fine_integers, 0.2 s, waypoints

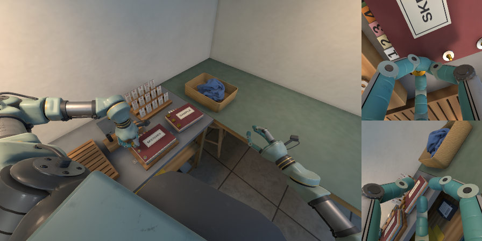R 587 -79 141, 64 77 -2, 6 -8 -99, 26, tips 0 -21 146, 18 10 146, -18 11 146. L 305 408 68, -2 -1 -100, -18 -98 1, 11, tips 0 12 145, 9 11 139, -12 -9 145. Base. Head 28 48. Camera 94 37 646, 59 31 -75, 46 -89 0
58720,-7942,14120,-15579,4727,-6162,2598,0,-2097,14650,1803,1030,14630,-1813,1105,14624,30483,40797,6806,31177,-2820,-306,1147,0,1173,14454,904,1097,13865,-1232,-900,14527,0,0,0,4828,8441

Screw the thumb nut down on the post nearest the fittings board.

58684,-7972,14134,-15576,4727,-6161,2641,0,-2167,14594,1819,1027,14625,-1819,1120,14620,30743,41079,6916,31159,-3375,-181,790,0,-627,13454,-1196,697,12965,1368,400,12827,-8,1,2,4813,8443
